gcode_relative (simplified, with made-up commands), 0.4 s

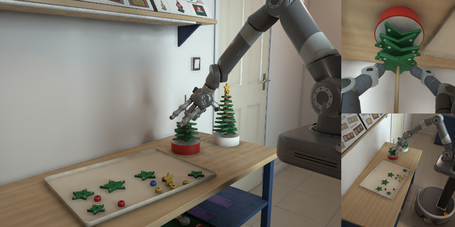R 742 -7 175, 55 12 -83, -22 97 -1, 48, tips 0 -38 176, 30 124 157, 0 33 177, -30 123 158. Base. Camera -318 916 482, 78 -59 -20, -60 -80 -1

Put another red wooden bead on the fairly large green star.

G91 G1 X-64.4 Y9.9 Z14.2 A0.0 B0.4 C1.9 S48.1
M100 (thumb) 0.0 -6.1 2.0
M100 (index) 0.0 3.1 -3.2
M100 (middle) 0.0 10.1 3.4
M100 (ring) 0.0 5.0 -3.4
